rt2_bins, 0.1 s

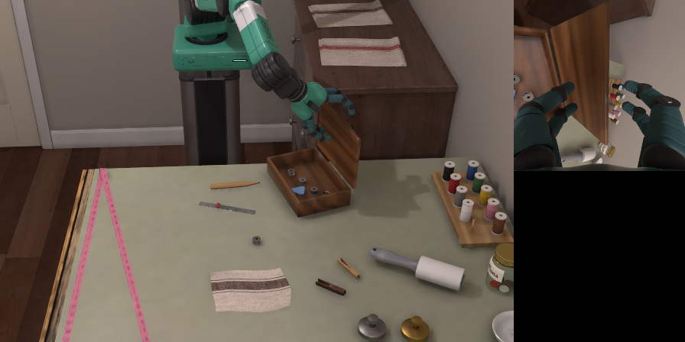R 630 338 197, -22 68 -70, -21 66 72, 72, tips 18 -44 146, 18 44 146, -18 44 146, -18 -44 146. Camera 2213 57 1162, -82 4 -58, 5 100 0

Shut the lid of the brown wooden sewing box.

0 129 125 123 128 128 128 110 128 128 128 128 128 128 128 128 128 128 128 128
